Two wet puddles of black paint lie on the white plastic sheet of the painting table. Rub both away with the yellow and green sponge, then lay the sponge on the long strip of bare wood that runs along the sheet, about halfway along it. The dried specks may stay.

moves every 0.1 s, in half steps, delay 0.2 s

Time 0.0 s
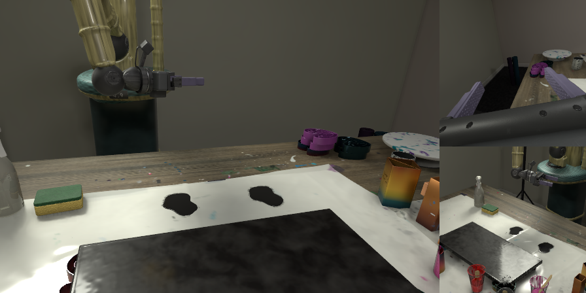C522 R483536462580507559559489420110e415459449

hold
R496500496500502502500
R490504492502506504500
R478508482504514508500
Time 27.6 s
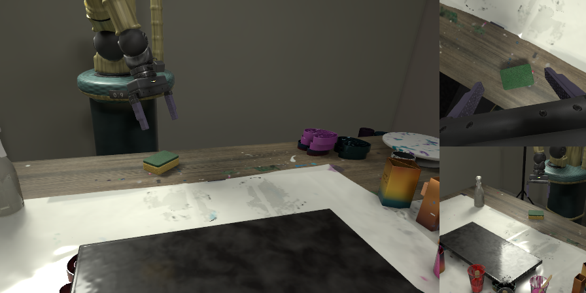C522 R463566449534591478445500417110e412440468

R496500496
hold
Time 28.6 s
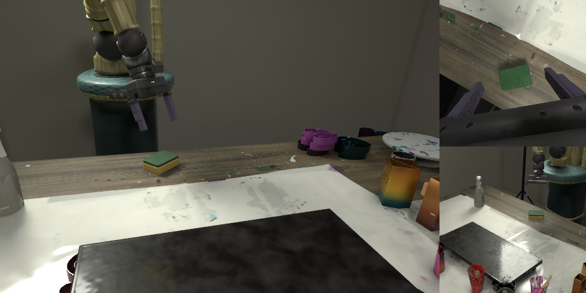C522 R462566447534591478444500417110e411441467

hold
hold
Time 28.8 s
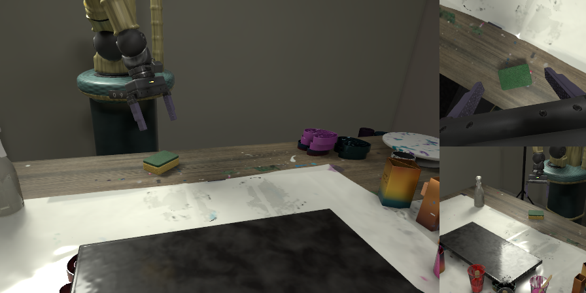C522 R462566448534591477444500417110e411441467

hold
hold
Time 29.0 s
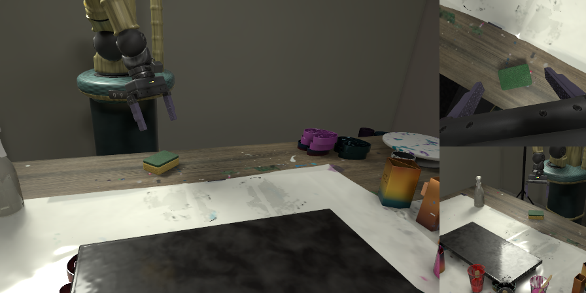C522 R462566448534591477444500417110e411441467

hold
hold
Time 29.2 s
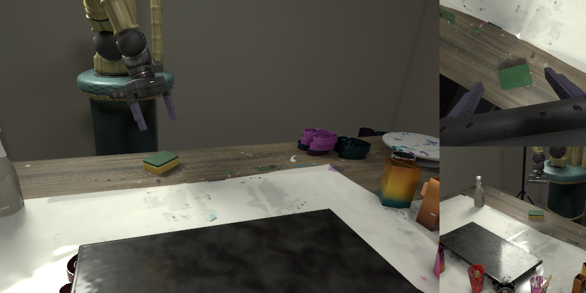C522 R462566448534591477444500417110e411441467

hold
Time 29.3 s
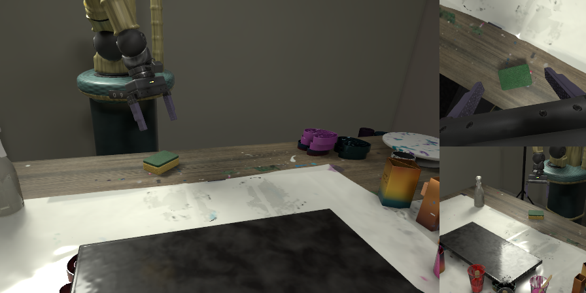C522 R462566448534591477444500417110e411441467

hold
R500498502
hold
hold
R500500500
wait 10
R500498502
R500500500
done
